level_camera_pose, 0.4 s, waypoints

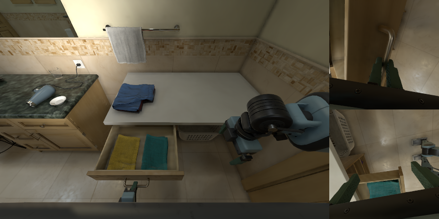R 242 401 195, 0 100 9, 2 9 -100, 110. L -148 665 110, -1 64 77, -1 77 -64, 11. Base. Head 0 46. Camera 1355, 0 72 70, 100 0 0
R561600299500600509502509400110 L463666278499564577499577436011 B500500500 E500500

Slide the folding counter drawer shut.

L463667317498563577500577437000
